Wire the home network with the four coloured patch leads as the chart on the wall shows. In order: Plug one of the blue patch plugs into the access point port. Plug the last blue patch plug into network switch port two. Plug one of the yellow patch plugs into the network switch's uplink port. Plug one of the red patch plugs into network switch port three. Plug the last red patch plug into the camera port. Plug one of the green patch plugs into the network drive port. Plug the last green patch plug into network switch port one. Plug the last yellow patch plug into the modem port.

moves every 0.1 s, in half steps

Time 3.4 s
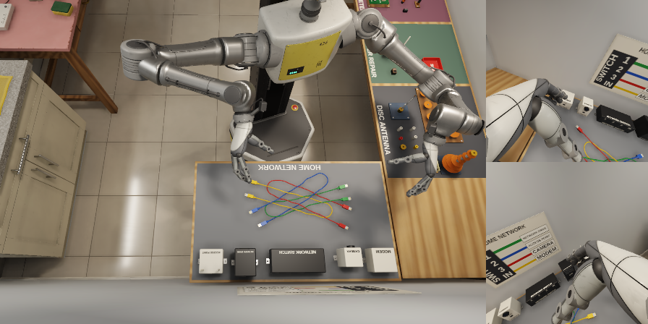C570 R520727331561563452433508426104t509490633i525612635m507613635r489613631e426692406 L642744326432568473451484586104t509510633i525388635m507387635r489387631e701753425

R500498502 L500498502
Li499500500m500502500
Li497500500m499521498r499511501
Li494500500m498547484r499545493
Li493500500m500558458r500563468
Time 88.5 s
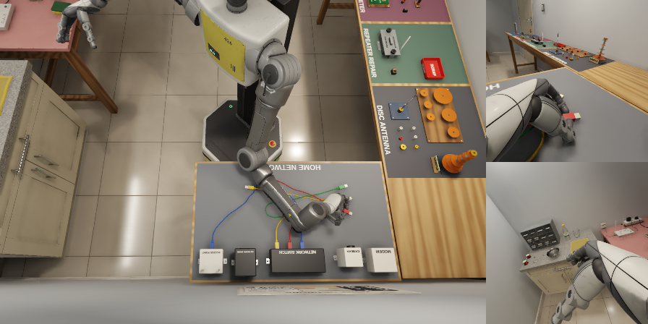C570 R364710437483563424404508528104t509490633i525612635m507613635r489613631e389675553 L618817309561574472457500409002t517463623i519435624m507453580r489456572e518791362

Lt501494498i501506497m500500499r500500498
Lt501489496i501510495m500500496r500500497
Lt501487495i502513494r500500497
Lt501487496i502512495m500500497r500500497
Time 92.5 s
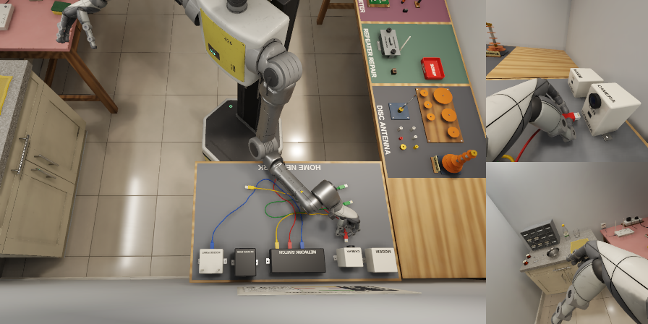C570 R364710437483563424404508528104t509490633i525612635m507613635r489613631e389674553 L611810284500575434400498497001t518461622i519436624m507452567r489454560e530800378

L501500490498500498500t501488495
L499500480496500497500t501488495
L499500478496500497500t501488496
L501500480t501488496
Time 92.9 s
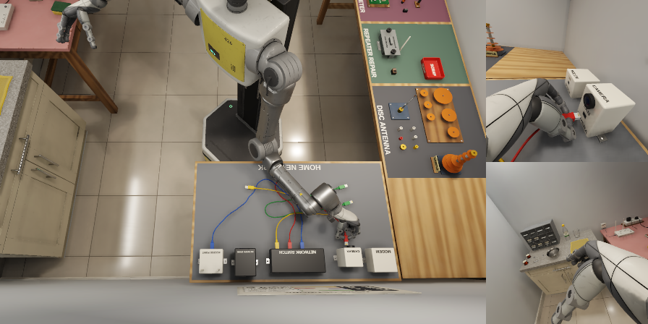C570 R364710437483563424404508528104t509490633i525612635m507613635r489613631e389674553 L611810280501574432400499497001t518461622i519436624m507452567r489454560e530799376

L502498486t501488496
L501498490t501488495
L501498492t501488495
L501500492t501488495
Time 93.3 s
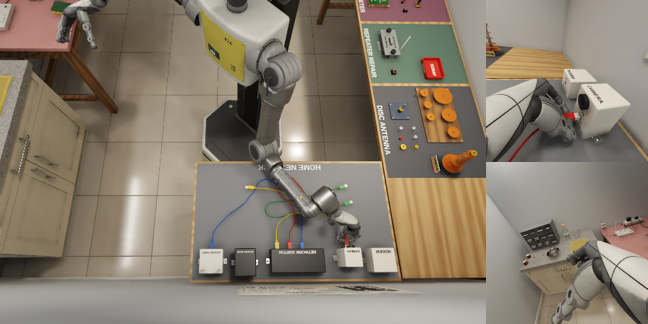C570 R364710437483563424404508528104t509490633i525612635m507613635r489613631e389675553 L611810277501574432400499497001t518461622i519436624m507452567r489454560e530798374

L501500494t501488496
L501502494t501488496
hold
hold
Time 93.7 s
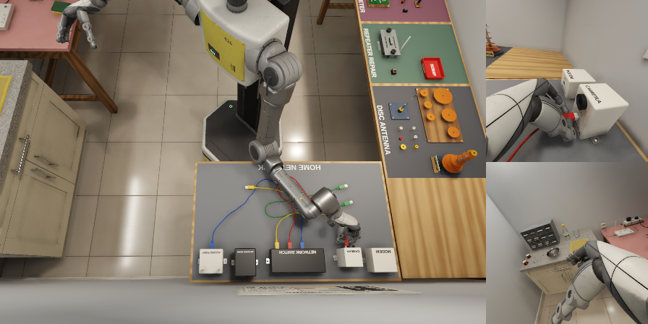C570 R364710437483563424404508528104t509490633i525612635m507613635r489613631e389674553 L611810276502574432400500497001t518461622i519437623m507452567r489454560e530798373

L503500496t501488496
Lt501488496
Lt502485494i503515493m500500501r500500501
L501502496t503476489i505522487
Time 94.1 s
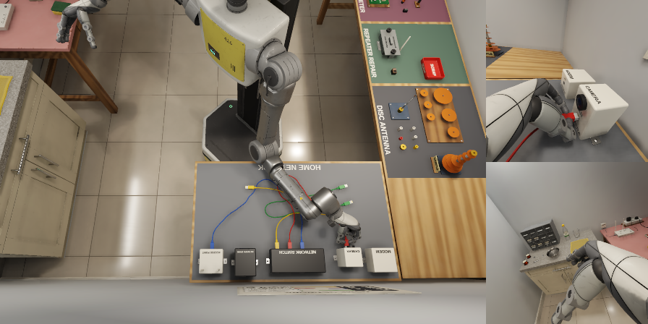C570 R364710437483563424404508528104t509490633i525612635m507613635r489613631e389674553 L611810276501573432400500497001t518461622i519437623m507452568r489454560e530798373

L501502494t503472486i505526483
L501502492t503472486i505526483
L500502488t504471486
L500504486t503472486m500500499
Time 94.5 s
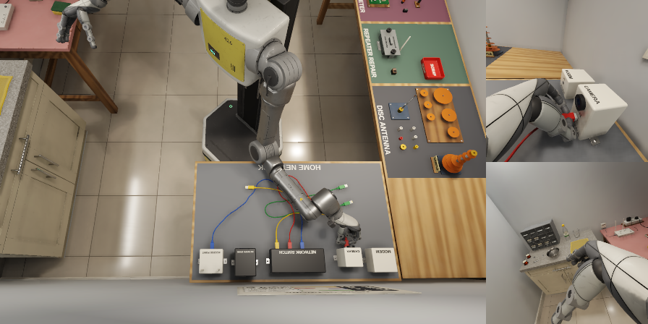C570 R364710437483563424404508528104t509490633i525612635m507613635r489613631e389674553 L612810275502574432400500497001t518461622i519437623m507452568r489454561e530798372

L500502484t503472486
L501504480t503472486r500500499
L499504478t503471487
L501504478t503471487
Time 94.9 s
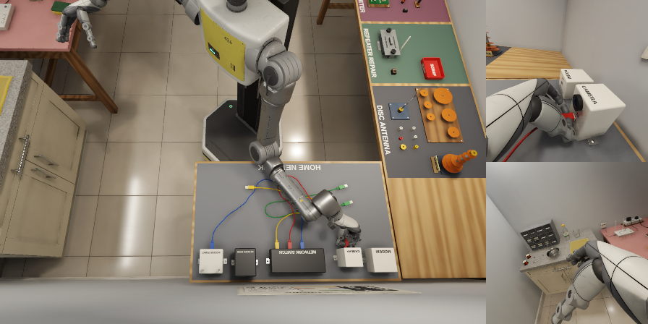C570 R364710437483563424404508528104t509490633i525612635m507613635r489613631e389674553 L611810274502573432400499497001t518461622i519437623m507452567r489454560e530797371

L501506480t503471487
Lt503471486
Lt503471486
Lt503471486
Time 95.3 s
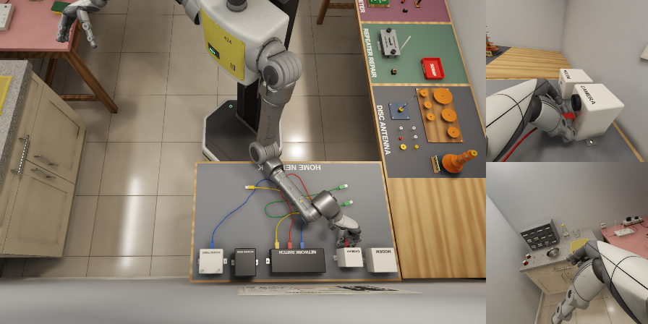C570 R364710437483563424404508528104t509490633i525612635m507613635r489613631e389674553 L612810274502574432400499497001t518462622i519437623m507452567r489454560e530797370

Lt503471486
L500504486t503471486
L501502492t503471486
L502500500t503471486
L501500506t503471486
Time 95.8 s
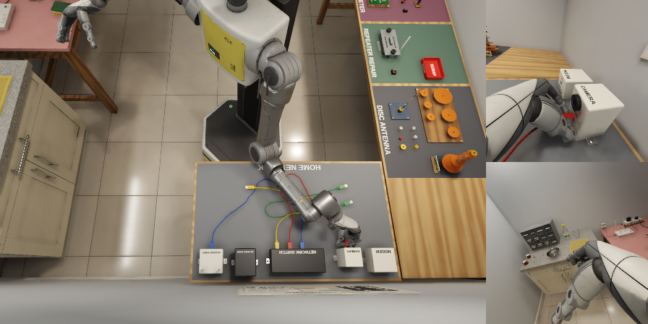C570 R364710437483563424404508528104t509490633i525612635m507613635r489613631e389674553 L611810274502573432400499497001t518461622i519437623m507452567r489454560e530797371

L501500508t503471486
L501500508t503472486
Lt503472486
Lt503472486
Lt503472486
L501500504t503472486
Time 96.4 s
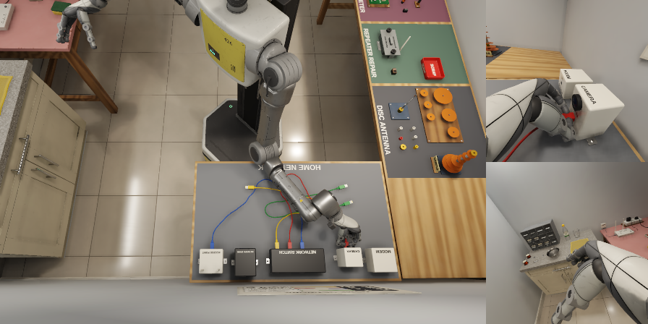C570 R364710437483563424404508528104t509490633i525612635m507613635r489613631e389675553 L611810274501573432400499497000t518461622i519437623m507452567r489454560e530797371

L501502496t503472486
L502504488t502478490i503521488
Lt501492498i501508497
L501502492t500500501i500500501
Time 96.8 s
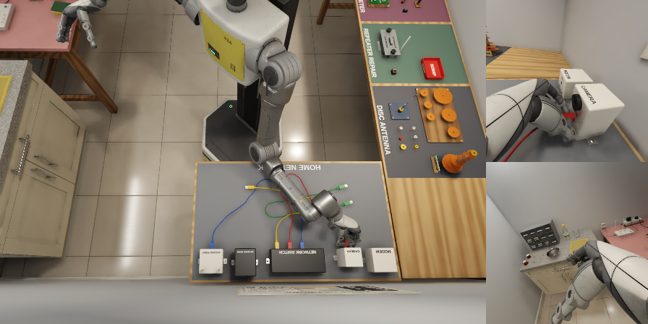C570 R364710437483563424404508528104t509490633i525612635m507613635r489613631e389675553 L611810274502574432400499497001t518461622i520437623m507452567r489454560e530797371

L503502496t500501500i499499500
L504502499i500499500
Lt500501499i500499499
L504500503t500502500i500497500
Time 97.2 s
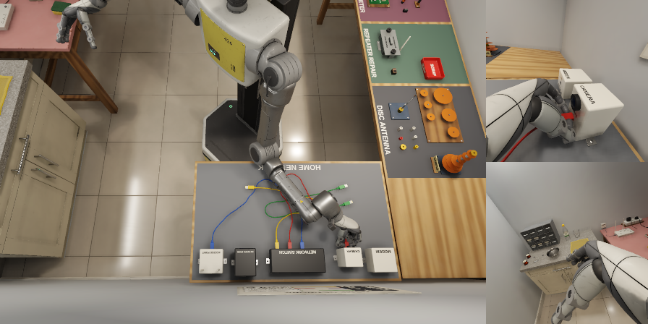C570 R364710437483563424404508528104t509490633i525612635m507613635r489613631e389674553 L612810273501574432400499497004t517464622i519435623m507452567r489454560e530797371

Lt500503500i500496500
Li500498500
L502496502
L501488506i499501500m500501505r500502505
